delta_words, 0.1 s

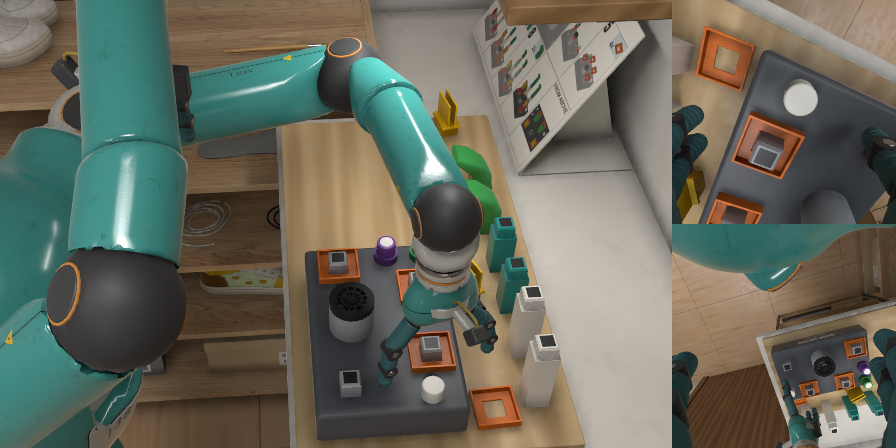R -181 629 699, 0 100 0, 14 0 99, 126, tips 0 -75 146, 12 74 147, -12 74 147. L 118 915 687, 2 100 -1, -90 1 -43, 118, tips 0 68 146, 12 -67 147, -12 -67 147. Base. Camera 1030, 0 71 71, 100 0 0

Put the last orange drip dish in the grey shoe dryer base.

R right 0 L right 5 down 2 near 14 tipnear 1 ccw 9 open 1t500501500i500500500m500499500
